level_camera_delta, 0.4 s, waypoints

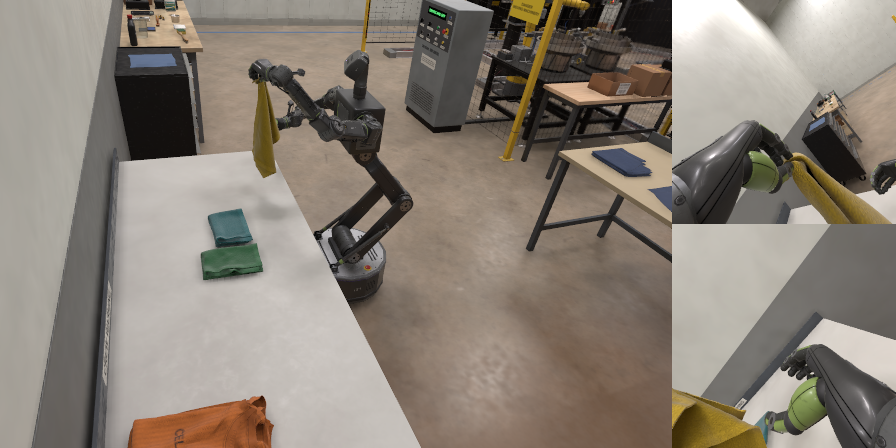R -281 951 2116, -18 0 -98, -98 0 18, 64, tips 15 7 124, 21 86 126, 4 86 125, -13 87 122, -27 89 109. L -261 617 1863, -38 74 55, 43 67 -61, 0, tips 17 -43 122, 22 -59 126, 4 -55 124, -12 -51 122, -28 -53 109. Base. Camera 2001, 5 58 81, 100 -8 0

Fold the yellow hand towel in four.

R500500498500500500499t500501500i500499500m500500500r500499500l500500500 L501500499t501484493i499515494m501503499r500499500 B500500500
